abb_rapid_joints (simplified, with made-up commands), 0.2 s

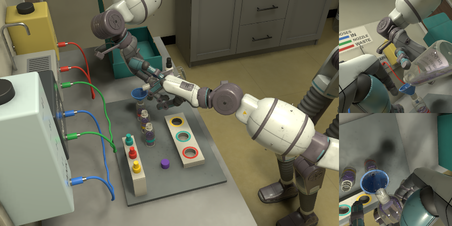R joints 89 33 -82 75 106 -104 105, 652 -98 162, -67 63 -40, -7 -59 -81, 46, tips 22 24 153, 30 90 155, 6 90 155. L joints 33 28 -37 113 11 -28 23, 687 -21 137, 55 -39 -74, -62 40 -68, 10, tips 21 -37 153, 24 -79 154, 8 -54 93. Torso joints 517. Base. Camera 890 853 901, -20 -71 -67, -96 29 -2
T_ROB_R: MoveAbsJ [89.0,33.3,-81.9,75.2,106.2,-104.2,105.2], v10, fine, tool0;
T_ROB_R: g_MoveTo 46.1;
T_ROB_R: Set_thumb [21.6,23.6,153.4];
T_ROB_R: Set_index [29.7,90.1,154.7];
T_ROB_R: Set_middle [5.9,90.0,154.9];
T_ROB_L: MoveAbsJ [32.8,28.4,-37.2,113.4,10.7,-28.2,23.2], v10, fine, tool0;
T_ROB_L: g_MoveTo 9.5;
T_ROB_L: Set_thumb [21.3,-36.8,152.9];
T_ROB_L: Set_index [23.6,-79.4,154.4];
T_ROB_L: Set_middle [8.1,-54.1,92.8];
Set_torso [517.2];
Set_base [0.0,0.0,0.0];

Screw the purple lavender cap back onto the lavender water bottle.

T_ROB_R: g_MoveTo 31.0;
T_ROB_R: Set_thumb [24.5,57.7,144.4];
T_ROB_R: Set_index [29.1,68.1,148.8];
T_ROB_R: Set_middle [6.5,78.0,151.6];
T_ROB_L: g_MoveTo 9.2;
T_ROB_L: Set_index [23.2,-79.4,154.2];
T_ROB_L: Set_middle [8.0,-54.2,93.0];
Set_base [-0.1,-0.1,0.0];
